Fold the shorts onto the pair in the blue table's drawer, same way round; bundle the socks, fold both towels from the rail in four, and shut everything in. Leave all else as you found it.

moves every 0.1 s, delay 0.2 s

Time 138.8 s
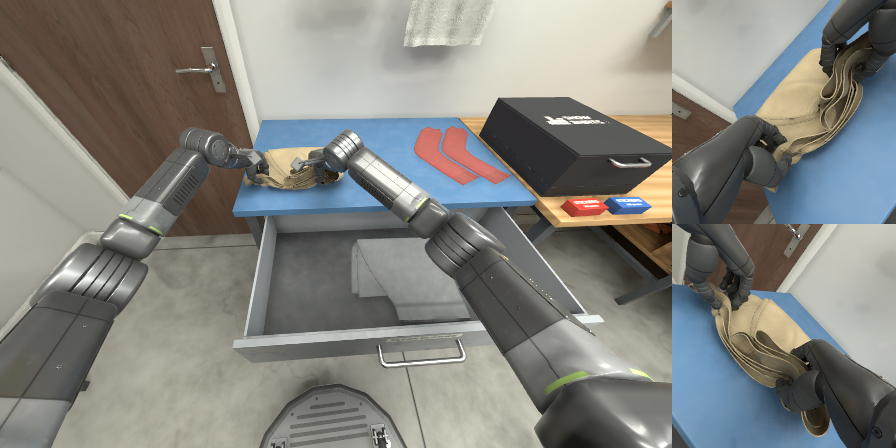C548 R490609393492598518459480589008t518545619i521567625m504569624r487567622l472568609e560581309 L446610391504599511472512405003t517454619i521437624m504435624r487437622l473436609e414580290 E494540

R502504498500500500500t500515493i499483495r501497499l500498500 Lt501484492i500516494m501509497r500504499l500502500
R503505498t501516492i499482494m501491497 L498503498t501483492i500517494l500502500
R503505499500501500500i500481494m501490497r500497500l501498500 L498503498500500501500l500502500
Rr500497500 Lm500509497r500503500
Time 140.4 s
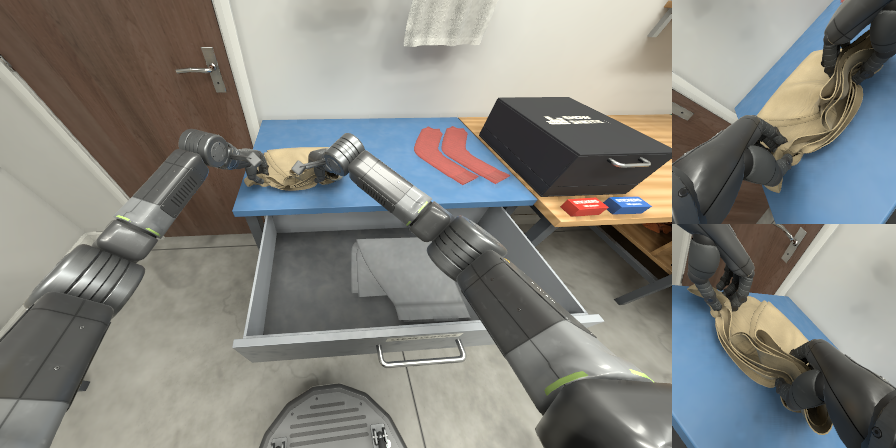C548 R490609393491597521459477588006t519546620i522566626m504567625r487563622l472562609e561583309 L446610391504599513472514405001t518454620i521438625m503438625r487441622l473441609e413580290 E494540

Lm501510496
Lr500503500
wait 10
R502501498498501500500 L498499497501498500500
R502496496498502499500 L498494495502498500500
R502492496498502499500 L498490494503498500500
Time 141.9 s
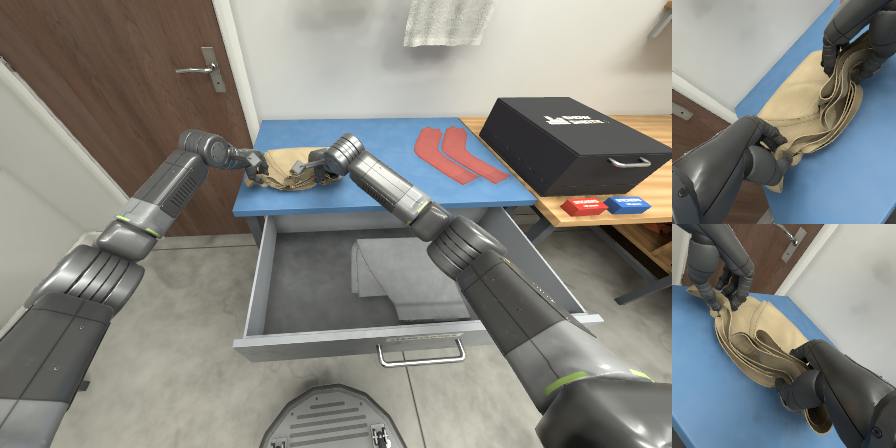C548 R490609393491597521459477588006t519546620i522566626m504566625r487562622l472562609e561582309 L446610391504599514472514405001t518454620i521438626m503438625r487442623l472442609e412580289 E494540

R502489495499502499500i498480493r500497499l500499500 L499486494503498499500
R502487495499502500500t500519490 L500486494503498499500
R502485496 L501486494503498499500
R502483496501501500500 L502484495503499500500
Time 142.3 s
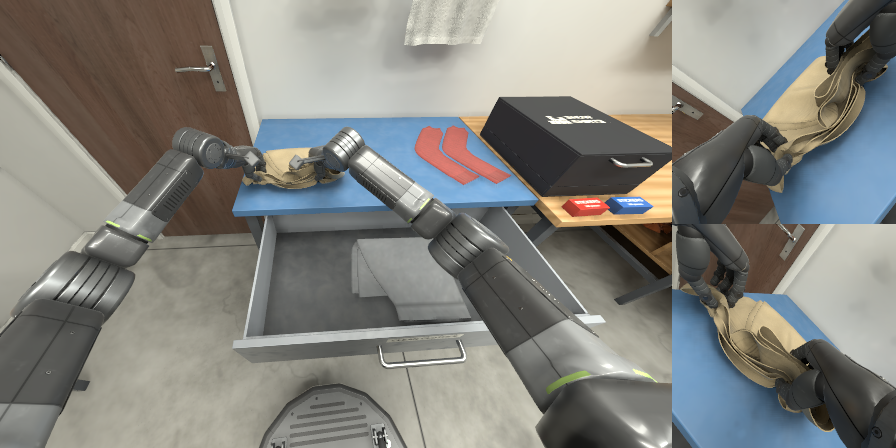C548 R490606391492598520462479590004t518546620i521566626m504564625r487561622l472561609e562581309 L446605389505598518475519405001t518454620i521438626m504438625r487443622l472442609e409581287 E494540

R503480495502501500500 L502480495502500500500
R504478494502500501500i500480493 L503477495502500499500i499520492
R505478495502500501500e507492502 L504478494502500499500
R505479495502500501500e507492502 L504479494503500500500
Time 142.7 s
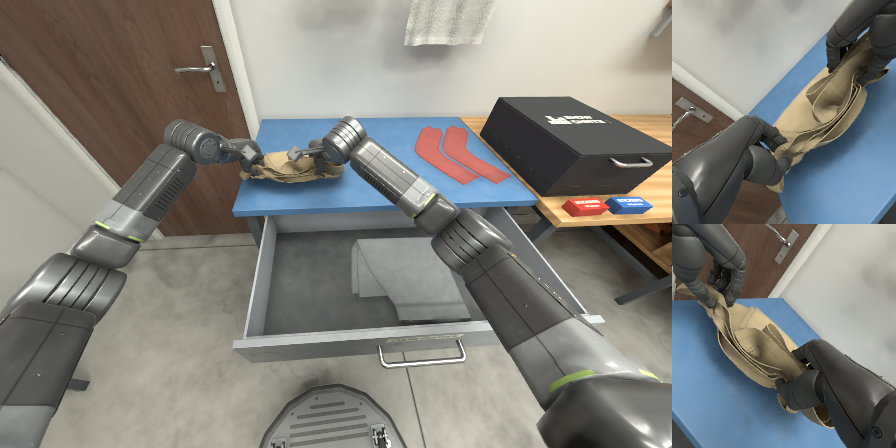C548 R491599390492597521463478590004t518546620i520565626m504564625r487560622l472561609e563579309 L446598387505597522476523405000t518454620i521438626m504438625r487444622l472442609e407580285 E494540

R504479495502500501500e506493501 L504479495503500500500
R504478494502500501500 L503478495
R504480494502500501500 L503480495502500499500
R503487496 L502488496
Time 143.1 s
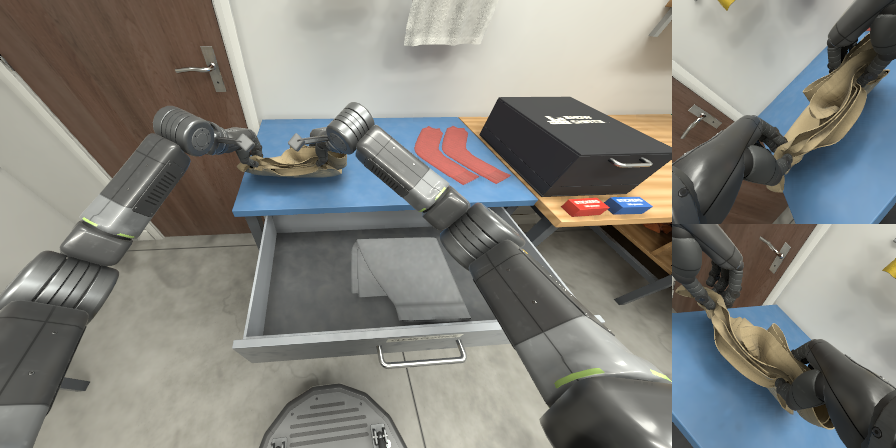C548 R493590388490597524463474589004t518546620i521565626m504564625r487560622l472561609e566576310 L448590386506596526477527406000t518454620i521438626m504438625r487444622l472442609e406579285 E494540

R501495498501500500500 L501495498
hold
hold
hold
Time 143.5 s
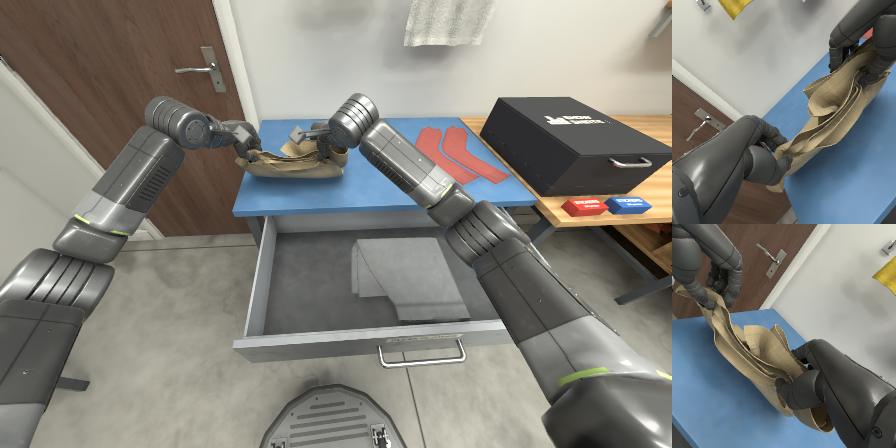C548 R493586387490596525463472589004t518546620i521565626m504564625r487560622l472561609e567575310 L448586385507596527477528407000t518454620i521438626m504438625r487444622l472442609e405577286 E494540

R501498499
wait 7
R504489496501500500500 L504489496501500500500
R508479492502500501500 L508479492503500500500
R510474491503500502500 L509474490504500500500e497491501
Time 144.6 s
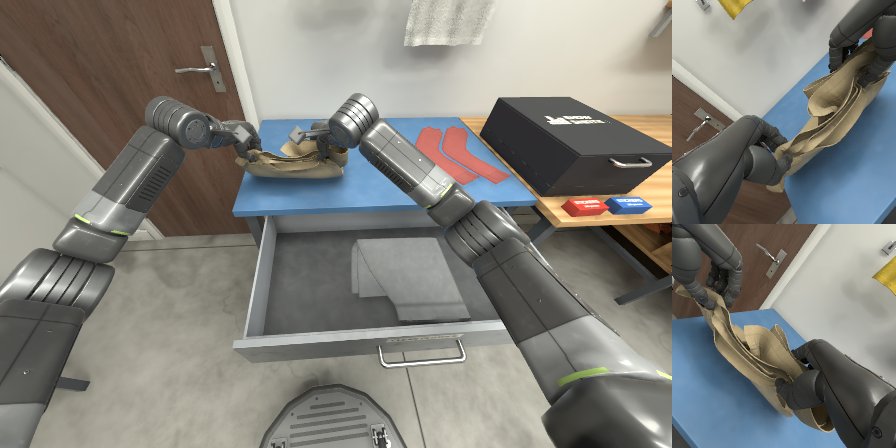C548 R493586387490596525463473589004t518546620i521565626m504564625r487560622l472561609e567575310 L449586385507596527477528407000t518454620i521438626m504438625r487444622l472442609e405577286 E494540

R510475491503500501500 L509475490503500500500
R509476491503500501500 L509476492503500499500t501480490
R510476492503500501500 L510476492503500499500
R514478492503500501500m500491497 L514479492m501510496l500501500
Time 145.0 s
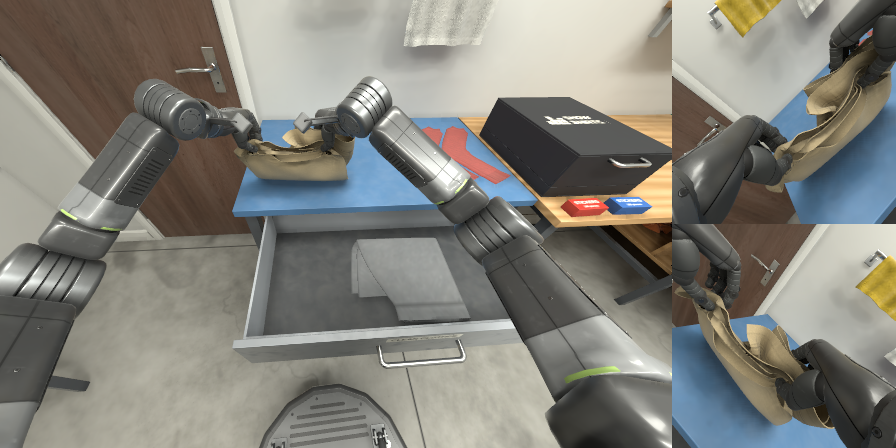C548 R496577385488595529464469588004t518546620i521565626m504564625r487560622l472561609e571573311 L452577382507595531477532408000t518454620i521438626m504438625r487444622l472442609e404574286 E494540

R519481492 L518482492502500500500
R521483492501500501500r500498500 L521483492t501480489r500501499
R521483492502500501500t501519490m500491496l500499500 L520483492501500500500
R520483492 L520483492502500499500
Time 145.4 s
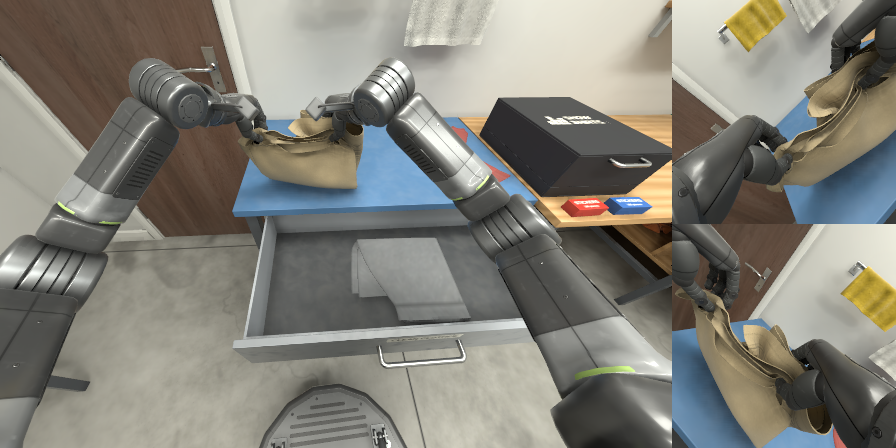C548 R503568381487594532464465587004t518546620i521565626m504564625r487560622l472561609e576571310 L458567379508593535477536409000t518453620i521438626m504438626r487444622l472443609e405572288 E494540

R521484492501500500500 L521484492
R523489492501500500500e520496494 L522489492
R525495491 L525494491
R526497490 L526497490
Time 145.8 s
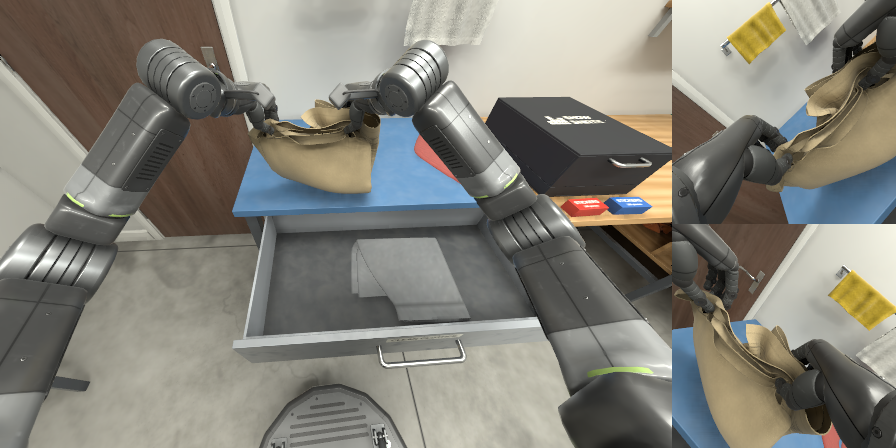C548 R512561378486593534464463586003t518546620i521565626m504564625r487559622l472560609e583570308 L467561376509593536478538410000t518453620i521438626m504439626r487445621l472443609e409569290 E494540

R527497490 L527498490
R526497490 L527498490
R526497490 L526498490
R526498490 L526497490
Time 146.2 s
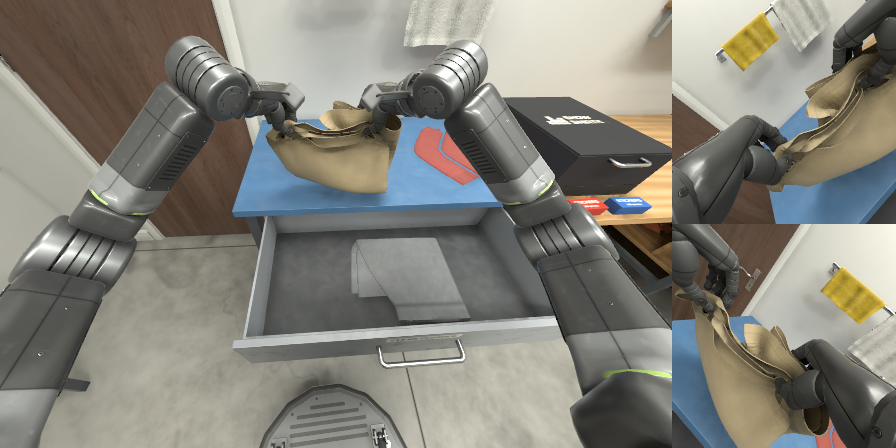C548 R523561375486593535465463586003t518546620i521565626m504564625r487559622l472560609e593570304 L478560372509593536478538410000t518453620i521438626m504438626r487445621l472443609e414569293 E494540

R526497490 L526497490
R526497491 L526497490e515495506
R526497491 L525498490e515495506
R526497490i499480493 L526499490e517497506
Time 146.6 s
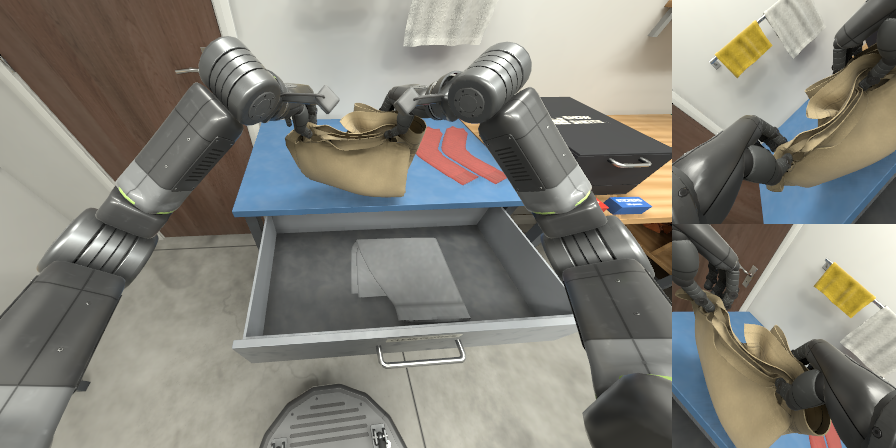C548 R534560371486593535465463586003t518546620i521565626m504564625r487559622l472560609e601571299 L490560369509593536478537410000t518453620i521438626m504438626r487445621l472443609e421568296 E494540

R526499489 L526500490
R526500489t501520490 L526500489
R526499489 L525500489
R526499489i499479493m501491496 L525500489
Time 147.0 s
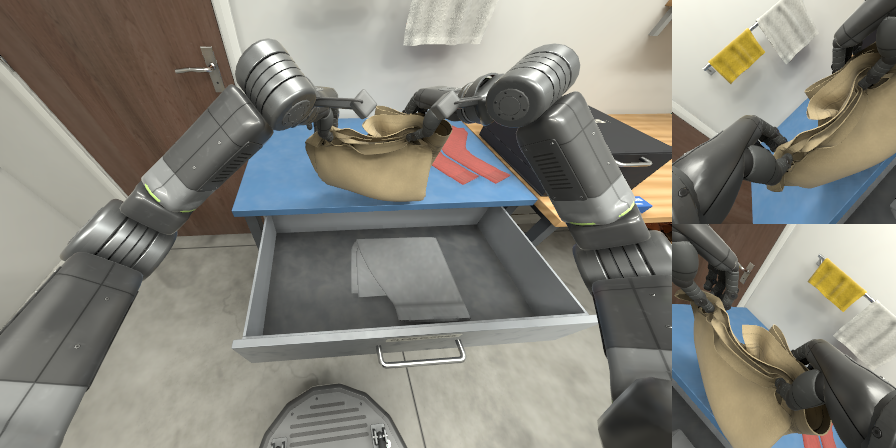C548 R546560367486593535464463586003t518546620i521565626m504564625r487559622l472560609e610571293 L501560365509593536478537410000t518453620i521438626m504438626r487445621l472443609e428566299 E494540

R525499489r500498500 L525500489
R526500489m500490496 L526500489
R525501489t500521489m500490496l500499500e520496476 L525501489
R521506490499500500500i498479492 L521506490
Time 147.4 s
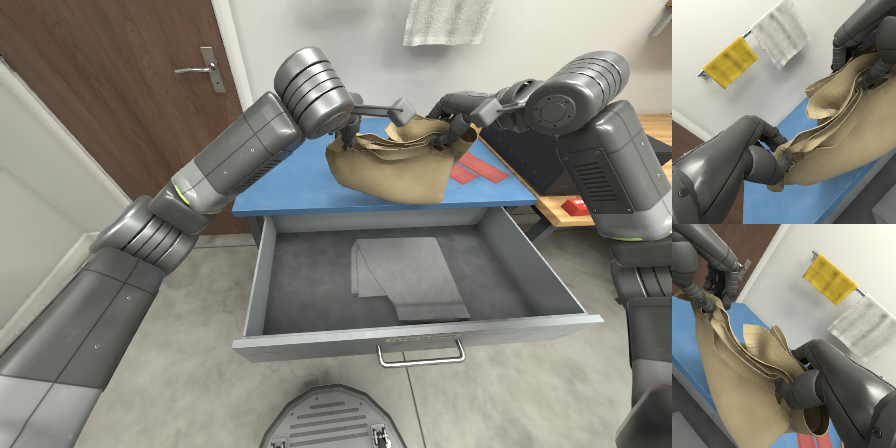C548 R557561363486593535465463586003t519546620i522565626m504564625r487559622l472560609e618571284 L512560361509593536478537410000t518453620i521438626m504438626r487445621l472443609e436566300 E494540

R517511491498500499500 L517512491499500500500
R514515492498500499500 L514516492497500501500e510504500
R512516493498500499500 L512517492497500501500e506498501
R507520494498500499500 L507519495498500500500e499498500
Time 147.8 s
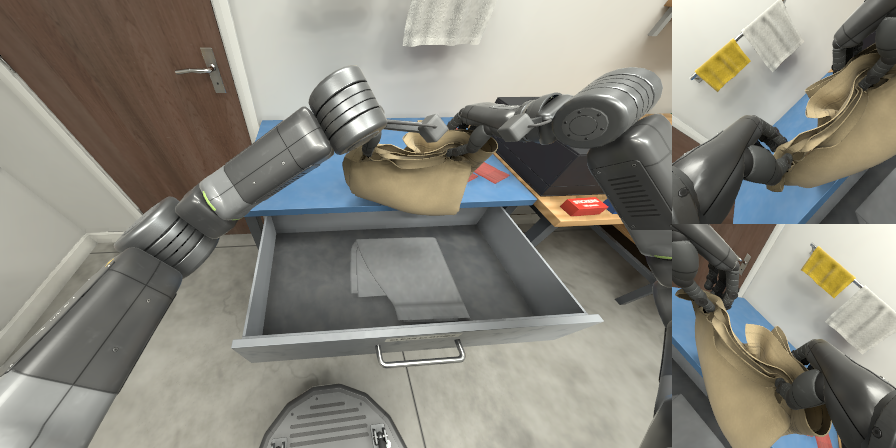C548 R566565360487593533464464586003t518546620i520565626m504563625r487558622l472559609e625570275 L521565357509593535478536410000t518453620i521438626m504438626r487445621l472443609e443567301 E494540

R502523497497500498500 L502523498498500500500e497504499
R499524499497500498500 L499525499497500501500e498510498
R499525500497500499500 L498527499497500501500e499513498
R499526500497501499500 L499526499497500501500
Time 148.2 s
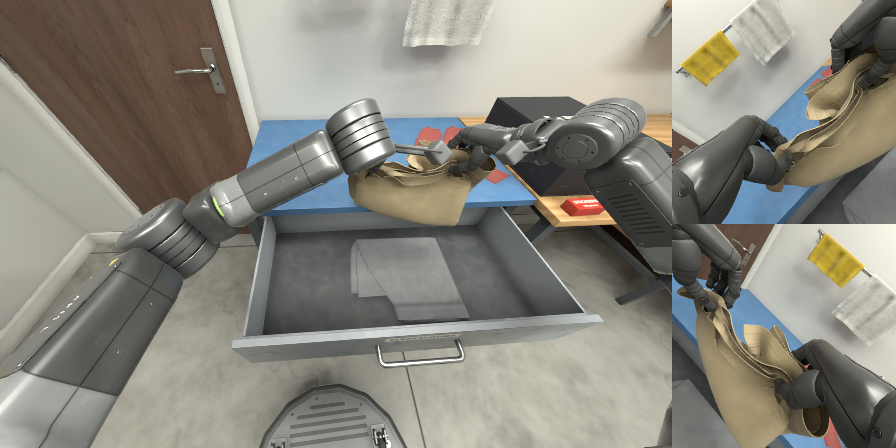C548 R569575358488595529463469588003t518546620i520565626m504563625r487558622l472559609e629571270 L524574356508595532477533408000t518453620i521438626m504438626r487445621l472443609e443567301 E494540

R500524499498501499500 L499524499497500500500
R499513499499500499500 L499513499498500500500
L499504499
hold
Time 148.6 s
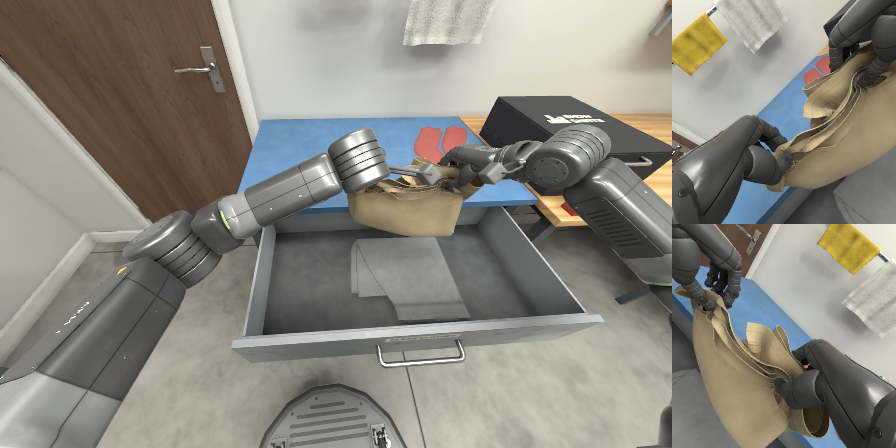C548 R569584358489596526464472589003t518546621i520565626m504563625r487558622l472559609e629573267 L524584355507596528477528407000t518453620i521438626m504439626r487445621l472443609e443573300 E494540

hold
hold
hold
R499497498 L498498499
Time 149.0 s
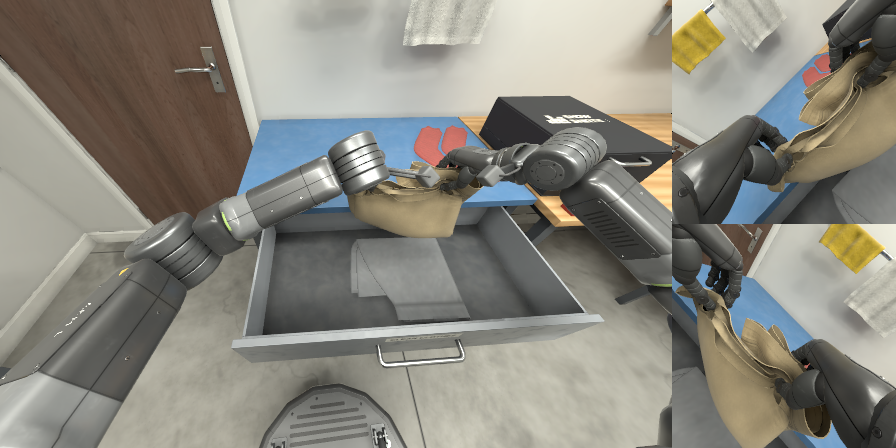C548 R569586358490596525463473589003t518546621i520565626m504563625r487558622l472559609e629573267 L524586355507596527477528407000t518454620i521438626m504439626r487445621l472443609e443573300 E494540

R498496498
L498498498
hold
hold
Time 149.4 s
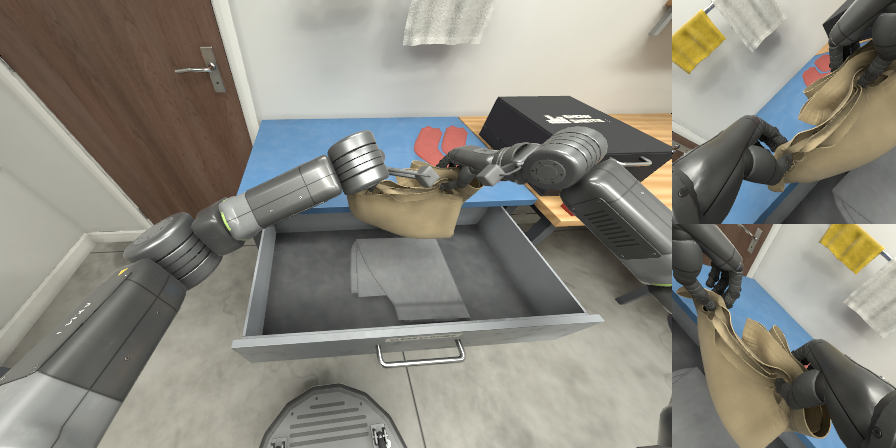C548 R568585358490596525463473589003t518546621i520565626m504563625r487558622l472559609e629573268 L524585356507596527477528407000t518454620i521438626m504439626r487445621l472443609e442573300 E494540

hold
hold
hold
hold
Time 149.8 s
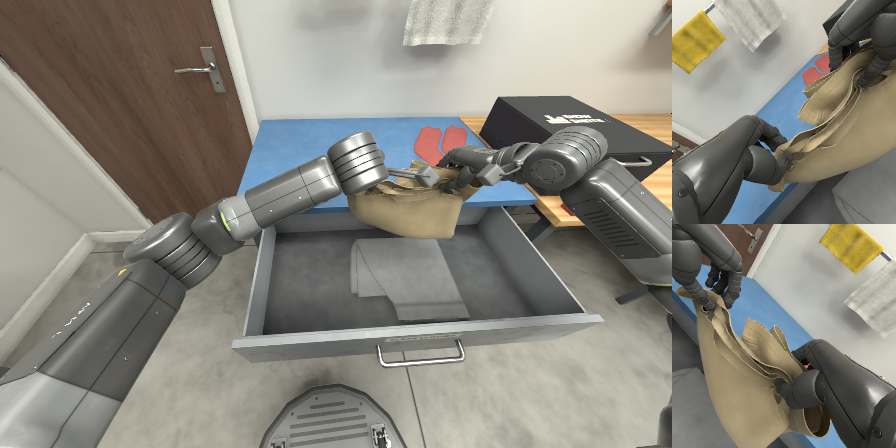C548 R568585358490596525463473589003t518546621i520565626m504563625r487558622l472559609e629573268 L524585355507596527477528407000t518454620i521438626m504439626r487445621l472443609e442573300 E494540

hold
hold
hold
hold
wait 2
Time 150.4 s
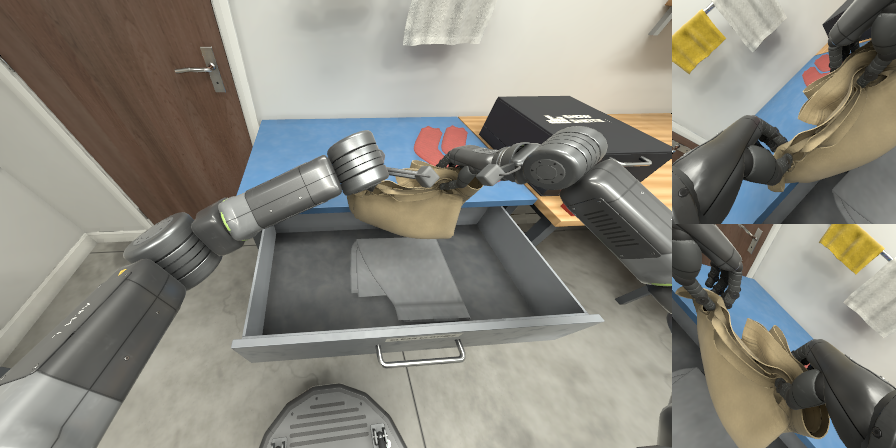C548 R568585358490596525463473589003t518546621i520565626m504563625r487558622l472559609e629573268 L524585355507596527477528407000t518454620i521438626m504439626r487445621l472443609e442573300 E494540

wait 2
R499499493 L499499493
R500499487 L500499488
R500499484499500500500 L500499485499500500500
R500499484 L500499485
R500499485499500499500 L500500485499500501500
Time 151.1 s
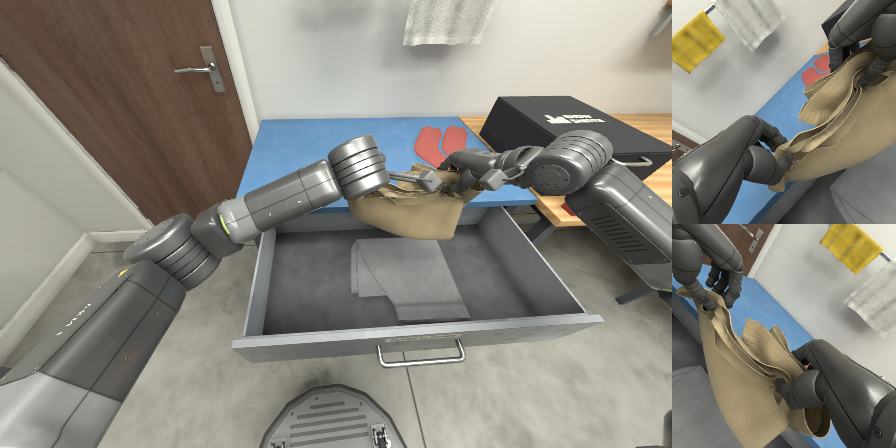C548 R569586356490596525463473589003t518546621i520565626m504563625r487558622l472559609e630572265 L524586353507596527477528407000t518454620i521438626m504439626r487445621l472443609e442574299 E494540

R500499485 L500500485499500501500
R500499485 L500500485
R500499485499500500500 L500500485499500500500t501479489
R501499485 L500500485
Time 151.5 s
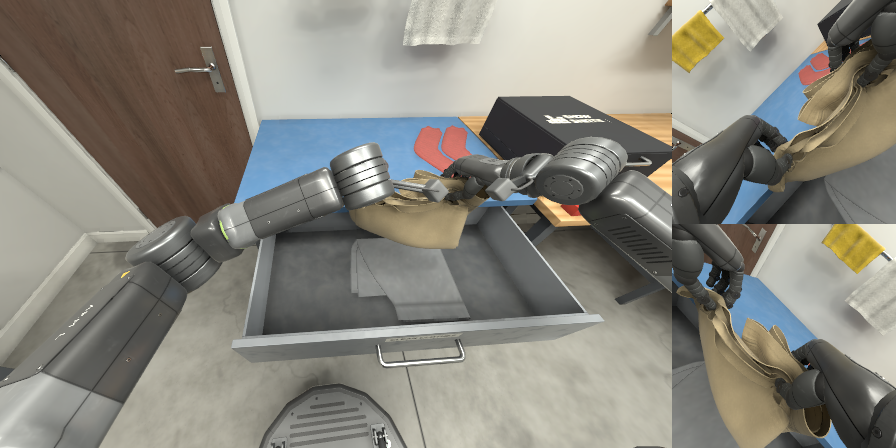C548 R569586350490597524463474589003t518546621i520565626m504563625r487558622l472559609e633569261 L524586347506597525477526406000t518454620i521438626m504439626r487445621l472443609e442575299 E494540

R501499487499500499500 L500499486499500500500
R500499491 L500499491
hold
L499499499i499521492
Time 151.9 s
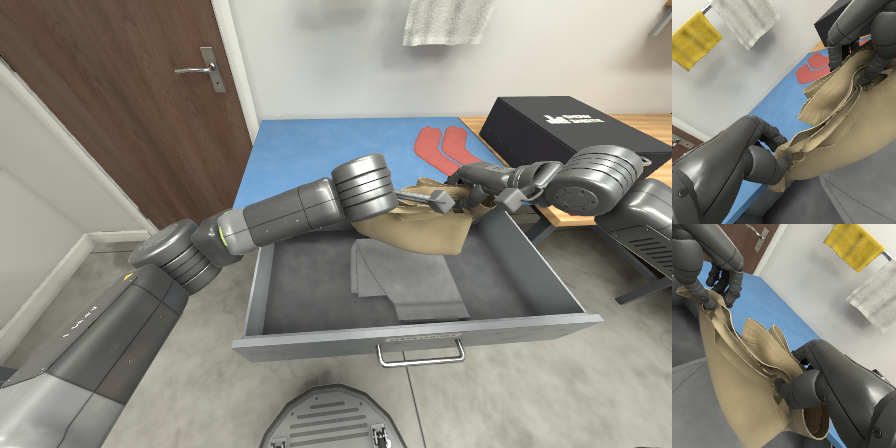C548 R569587344491597523463476590003t518546621i520565626m504563625r487558622l472559609e635565256 L525587341506597524477525406000t518454620i521438626m504438626r487445621l472443609e443576299 E494540

hold
Lr500501500
Lm500511495
Ll500501500
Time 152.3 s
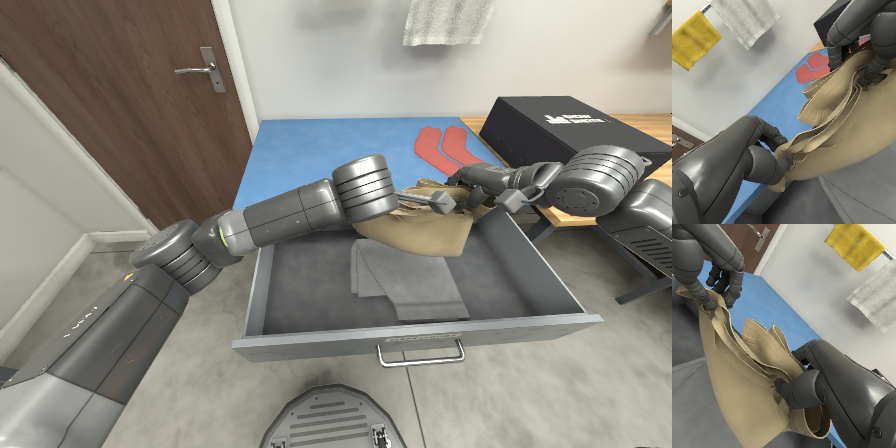C548 R569587343491597522463476590003t518546621i520565626m504563625r487558622l472559609e636565256 L525587341506597524477524406000t518454621i522438626m504438626r487445621l472443609e443576299 E494540

hold
hold
hold
hold
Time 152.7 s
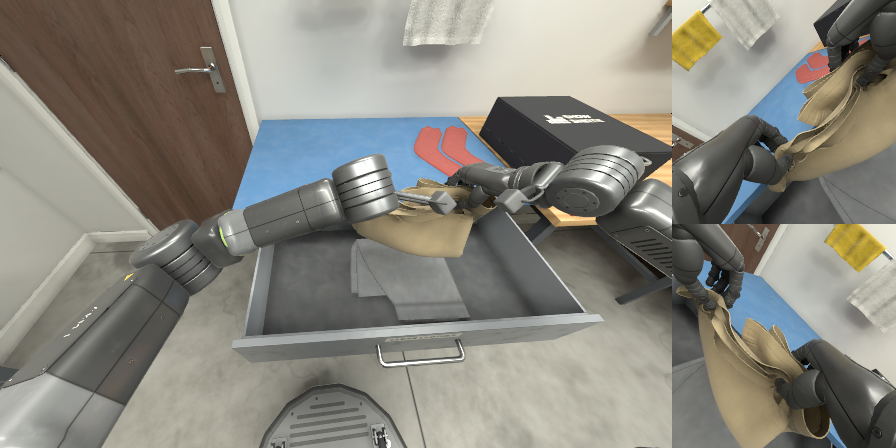C548 R570587343491597522463476590003t518546621i520565626m504563625r487558622l472559609e636565256 L525587341506597524477524406000t518454621i522438626m503439626r487446621l472444609e443576299 E494540

hold
hold
hold
hold
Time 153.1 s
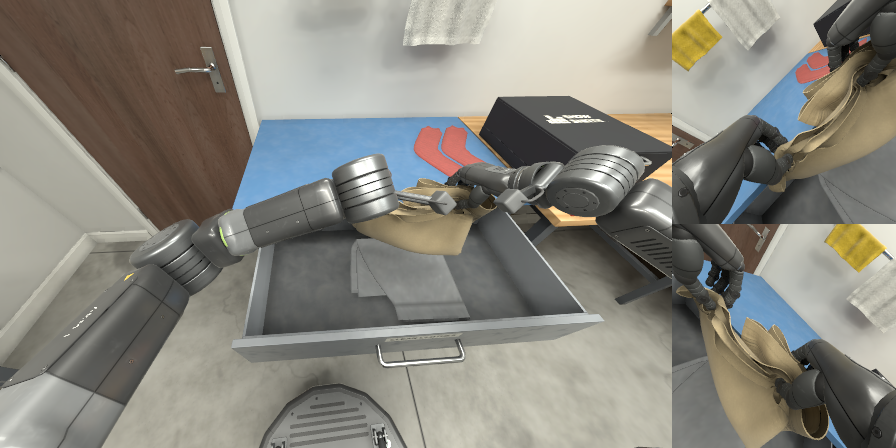C548 R570587343491597522463476590003t518546621i520565626m504563625r487558622l472559609e636565256 L525587341506597524477524406000t518454621i522438626m503439626r487446621l472444609e443576299 E494540

hold
hold
R499499500501500500500 L499499500e499496501
R499501505503500501500 L498501505503500499500
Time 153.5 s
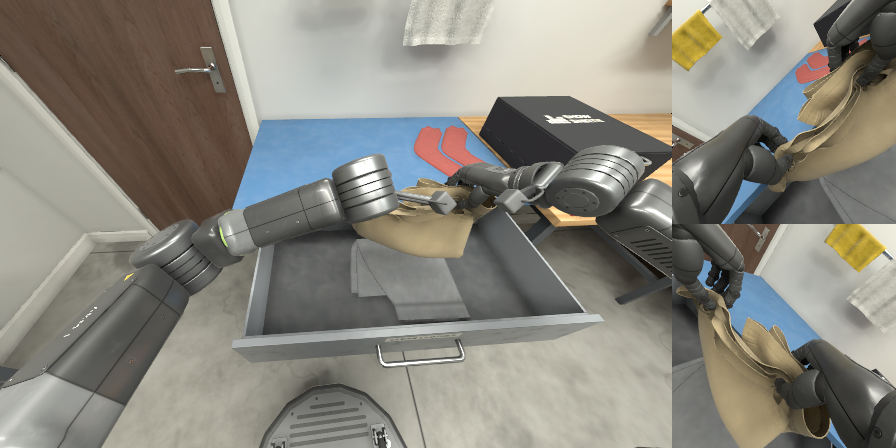C548 R570587343491597522463476590003t518546621i520565626m504563625r487558622l472559609e636565256 L525587341506597524477524406000t518454621i522438626m503439626r487446621l472444609e443576299 E494540

R499503510506500503500 L497503511507500499500
R498504513508500503500 L497506513508500498500
R499504514508500503500 L498505514508500498500
R498504514508500503500 L498505514508500498500
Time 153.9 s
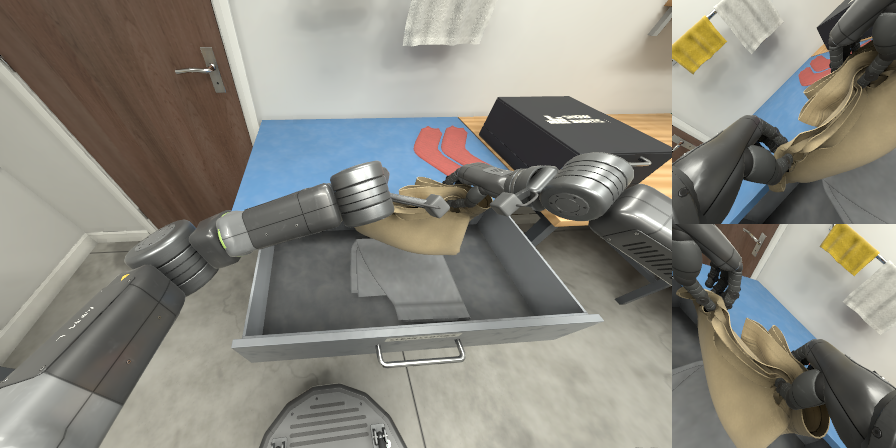C548 R569588347489595528464470588003t518546620i520565626m504563625r487558622l472559609e636565255 L525588344507595530477530408000t518454621i522438626m503439626r487446621l472444609e441576299 E494540

R499504514508500503500 L498505513508500498500
R498504513508500503500 L497505513509500497500
R498505513508500503500 L498505513509500498500
R498507513508500503500 L498508513508500498500
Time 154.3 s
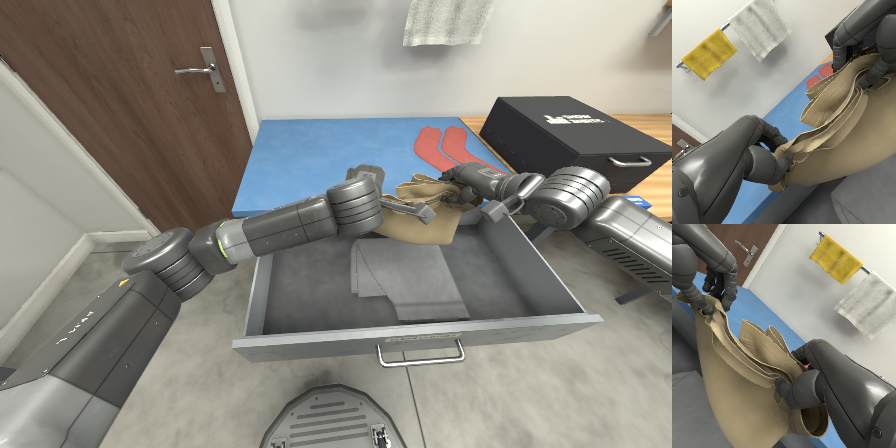C548 R569591354484591538465459584003t518546620i520565626m504563625r487558622l472559609e635568255 L524591351510591540478541412000t518454621i522438626m503439626r487446621l472444609e439580298 E494540

R499509512507500503500 L498509512507500498500
R499510512507500503500 L497510512507500498500
R498510511507500502500 L498511511506500498500
R499511506504501501500 L498511506504500499500e498505497
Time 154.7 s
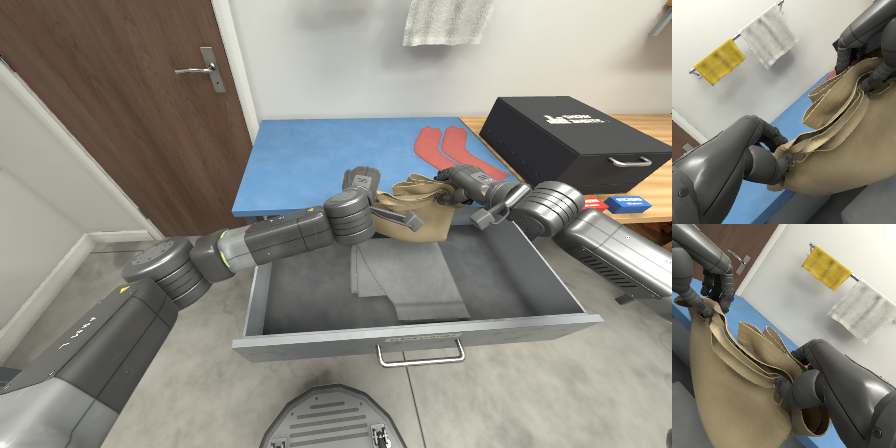C548 R568595360480586547467449579003t518546620i520565626m504563625r487558622l472559609e634573256 L524594357512586550479552417000t518453621i522438626m503439626r487446621l472444609e437583296 E494540

R499511501 L499512501
R500510499501500500500 L499511499
R499511498 L499512497
R499510493500500500500 L500510493
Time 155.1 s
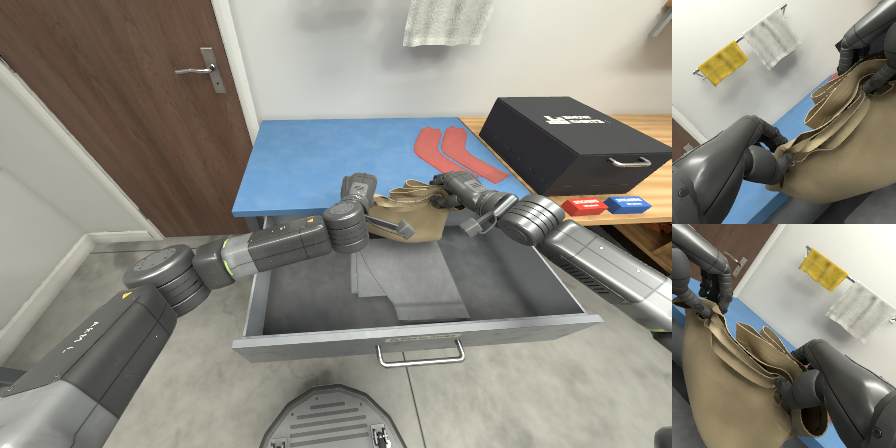C548 R568600363479583551468445577003t518546620i520565626m504563625r487558622l472559609e632579256 L523600360513583554480556420000t518453621i522438626m503439626r487446621l472444609e435587294 E494540

R500508488498500499500 L500509488499500500500
R500507485498500499500 L500508485498500500500
R500507485498500499500 L500508485497500501500
R500508485498500499500e505491492 L500508486497500501500
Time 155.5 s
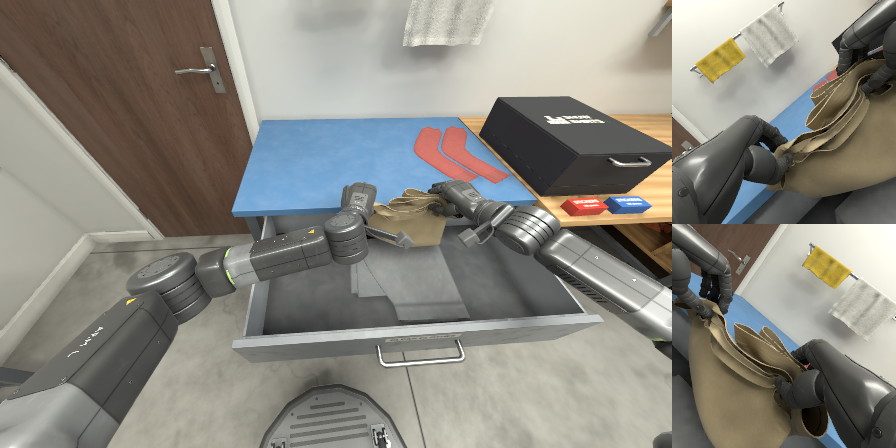C548 R569605360480584550468446578003t518546620i520565626m504563625r487558622l472559609e632580254 L524605357513584553480555419000t518453621i522438626m503439626r487446621l472444609e435590293 E494540

R501508486497500499500 L501507486497500501500e501502499
R500507486497500499500 L500508486497500501500e501502499
R500507486497500498500 L500508486497500501500e501503499
R500507485497500498500 L500508486497500500500
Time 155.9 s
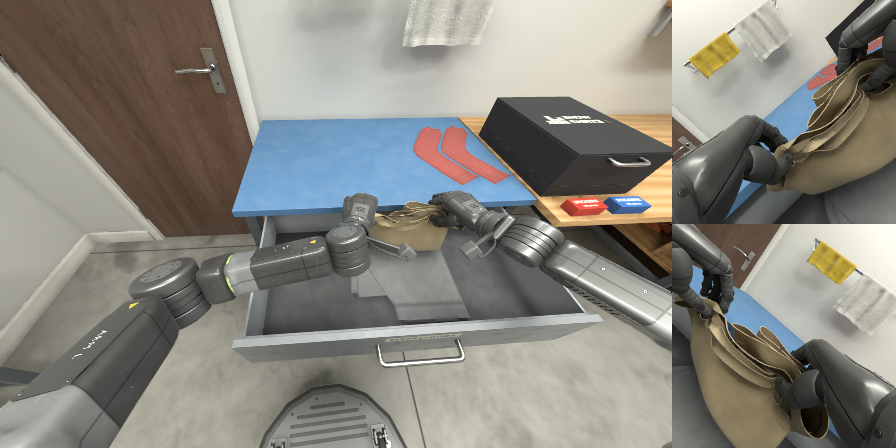C548 R569609354480586547467449580003t518546620i520565626m504563625r487558622l472559609e634577250 L524609351512586550479551417000t518453621i522438626m503439626r487446621l472444609e435592292 E494540

R500507485497500499500 L501507485497500500500
R500507485497500499500 L500507485497500501500
R500507486497500499500 L501508486497500501500
R501507486497500498500 L501508486497500501500
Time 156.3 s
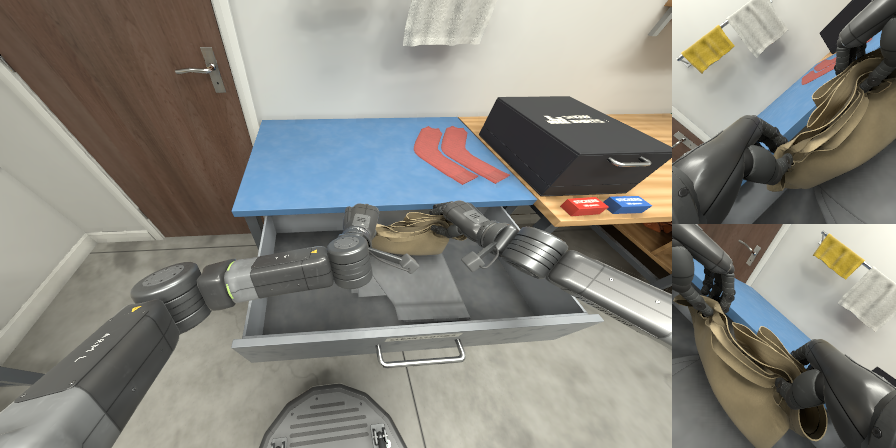C548 R569612348482588544466453581003t518546620i520565626m504563625r487558622l472559609e636573247 L525612346512588546479548415000t518453621i522438626m503439626r487446621l472444609e435594291 E494540

R500507486497500498500 L501507486497500501500
R500504491498500499500 L500504491
L499501496499500500500
hold
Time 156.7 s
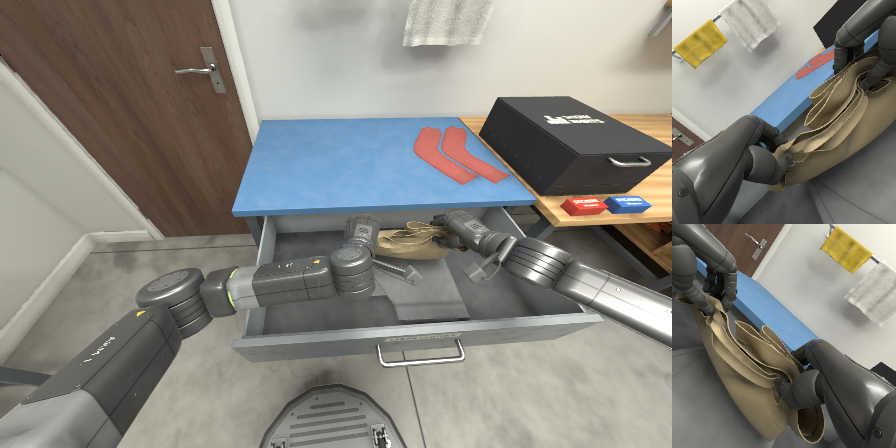C548 R570617342484591539465458584003t518546621i520565626m504563625r487558622l472559609e637570245 L525617340510590542478543412000t518454621i522438626m503439626r487446621l472444609e436596289 E494540

L499498500
Ri500478492
hold
hold
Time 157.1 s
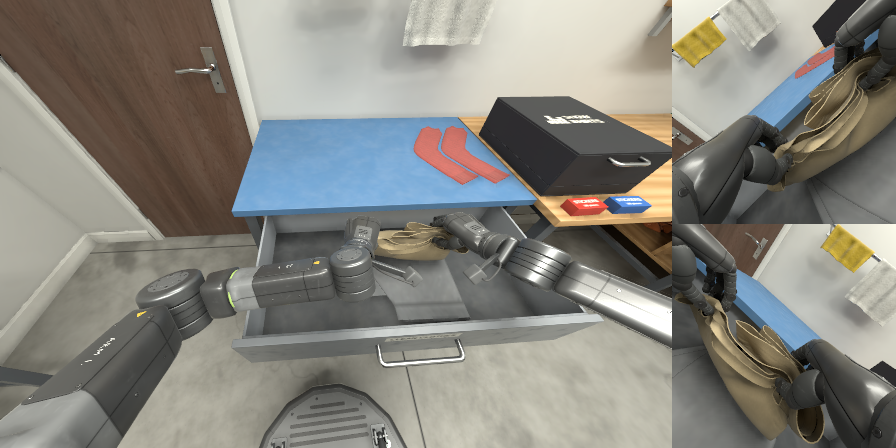C548 R570617342484591539465458584003t518546621i520565626m504563625r487558622l472559609e637569245 L525617340510591541478542412000t518454621i522438626m503439626r487446621l472444609e436597289 E494540

hold
hold
hold
R499498499
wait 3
R499502494497500499500 L500503494497500501500
R500506489495500498500 L500507489494500501500e503499501
R500508487494500497500 L500508487493500501500
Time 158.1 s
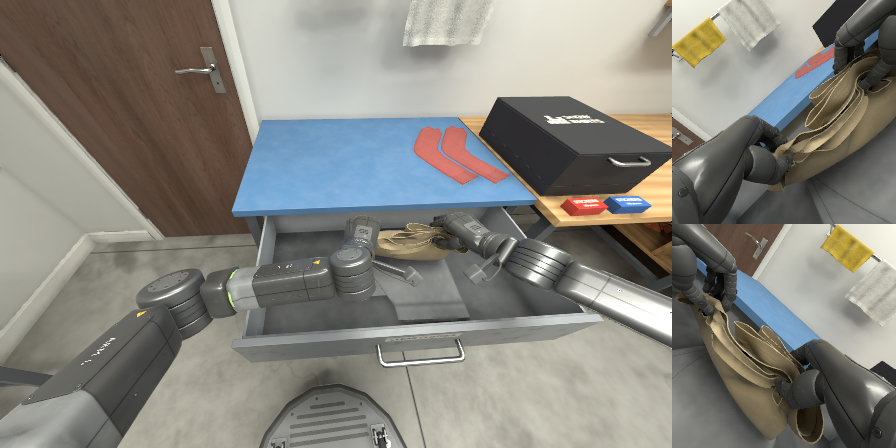C548 R570617342484591539465458584003t519546621i521565626m504563625r487558622l472559609e637569245 L525617340510591541478542412000t518454621i522438626m503439626r487446621l472444609e436597289 E494540

R500509487493500497500 L500508487493500502500
R500508488492500497500 L501508487493500502500
R500507488493500497500 L501508488493500502500
R499507487493500497500 L500508488492500502500
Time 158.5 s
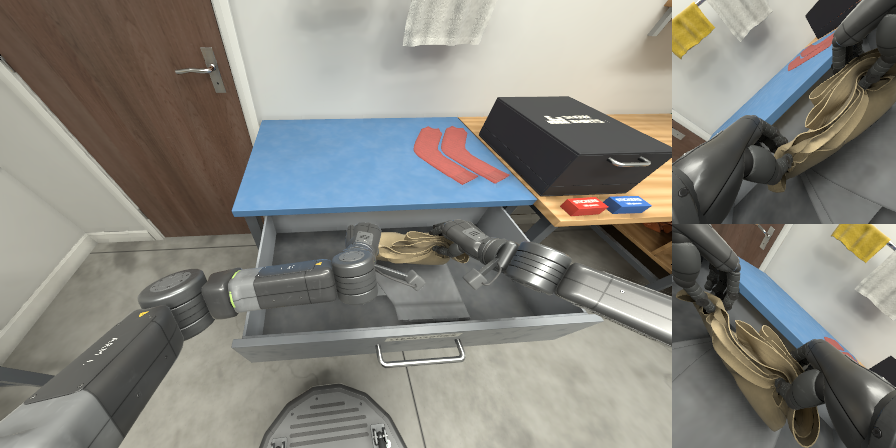C548 R570621337487594531464467587003t519546621i521565626m504563625r487558622l472559609e638566245 L525621335508594532477533409000t518454621i522438626m503439626r487446621l472444609e437597289 E494540

R499508487493500497500 L500509487492500502500
R500509487493500497500m500490496r501498499 L500509487493500502500
R500508488493500497500 L500508488493500502500
R500508489493500496500l500499500 L500509489492500502500
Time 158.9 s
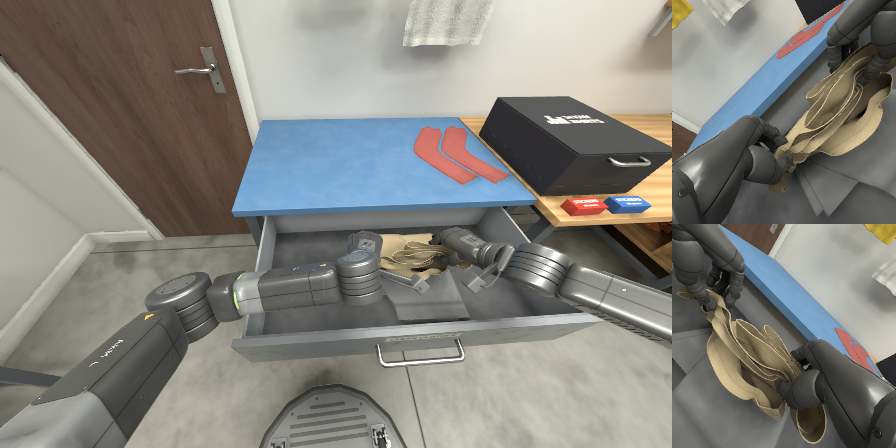C548 R570625332491598520463478590003t519546621i521564626m504563625r487558622l472559609e638565246 L526625329505598521476522405000t518454621i522438626m503439626r487446621l472444609e439599288 E494540

R499510489492500496500m501491496 L500510489492500502500
R499510489492500497500t501522488r500499500 L500510490492500502500
R500510490492500497500 L500510490491500502500
R500510490492500496500 L500510490491500502500
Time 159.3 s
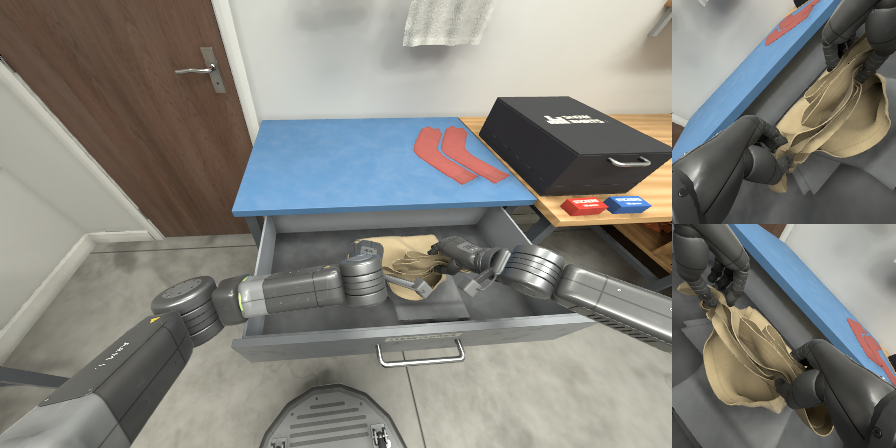C548 R571630327496599510462490592003t519545621i521564626m503562625r488557622l472558609e637567246 L526630324502599510476511404000t518454621i522438626m503439626r487446621l472444609e441600287 E494540

R500509490492500496500 L501510489492500502500
R500510489491500496500 L501510490492499502500t501478488e506501500
R500509490492500497500 L500509491492500502500
R499505494495500498500 L499505494495500502500
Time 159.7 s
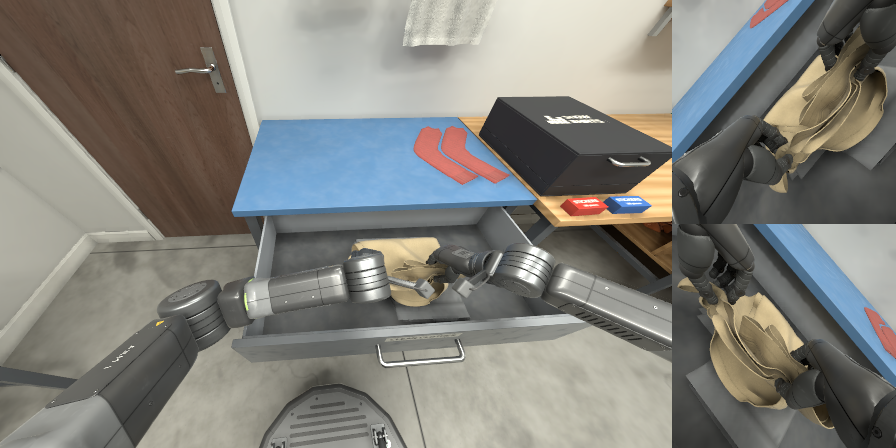C548 R571634322501600498462503592002t519546621i521564626m504562625r488557622l472558609e636572248 L527635319499600498476498403000t518454621i522438626m503439625r487446621l472444609e443602286 E494540

R499501497
hold
L499499499
hold
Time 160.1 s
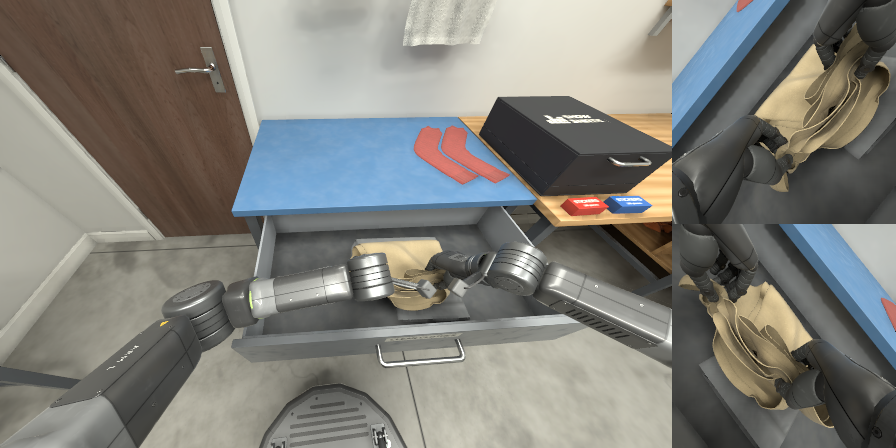C548 R571637319504599490462511592002t519546621i521564626m504562625r488557622l472558609e635575249 L527637317497599490476490403000t518454621i522438626m503439625r487446621l472444609e445602286 E494540

hold
hold
hold
hold
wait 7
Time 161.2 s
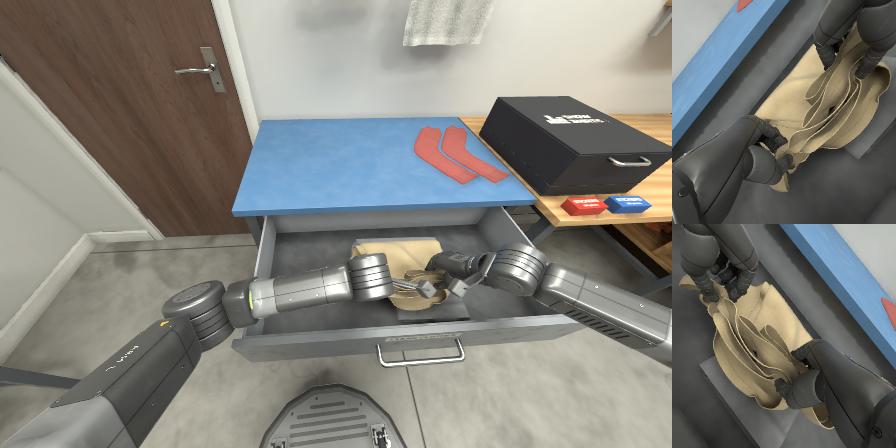C548 R571637319504599490462511592002t519545621i521563626m504562625r488557622l472558609e635575249 L527637317497599490476490403000t518454621i522438626m503439625r487446621l472444609e444602286 E494540

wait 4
R500502497 L499502497499500500500
R500505496499500499500 L500505495498500500500
R500507495498500499500 L500507495498500500500
R500506495498500499500 L500507495498500500500
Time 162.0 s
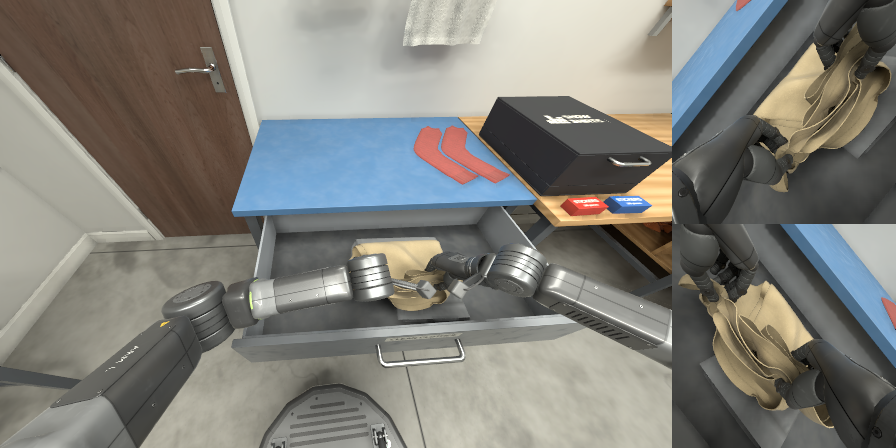C548 R571638319504599490462511592002t519545621i521564626m504562625r488557622l472558609e635575248 L527638316497599489476489404000t518454621i522438626m503439625r487446621l472444609e445602286 E494540

R500504496498500499500
L499501498
hold
hold
